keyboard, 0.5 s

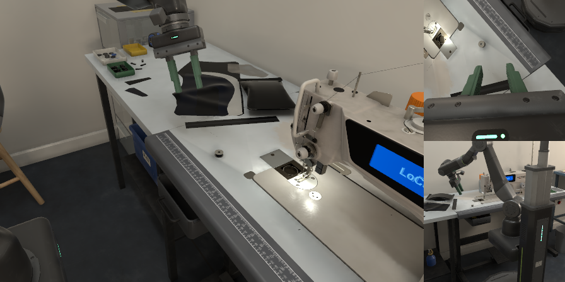R -50 288 657, 22 91 -36, -96 27 8, 40. Camera 434, 1 56 83, 100 -2 0

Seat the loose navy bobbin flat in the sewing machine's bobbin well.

> d52 f57 s53 k21 q24 j7
